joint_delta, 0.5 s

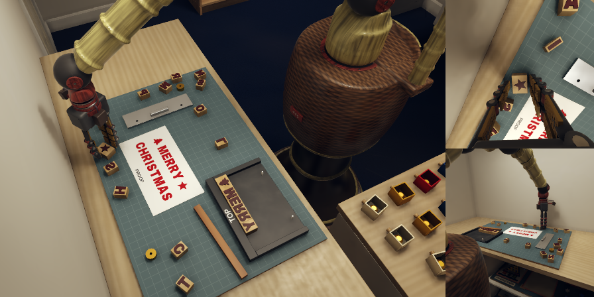R joints 12 53 19 55 0 53 -129, 784 -157 44, 1 0 -100, -89 -46 0, 44. Torso joints 245. Base. Camera 821 562 887, -31 -51 -80, -86 52 0

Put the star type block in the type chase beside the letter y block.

R500501499499500501500486 B500500500
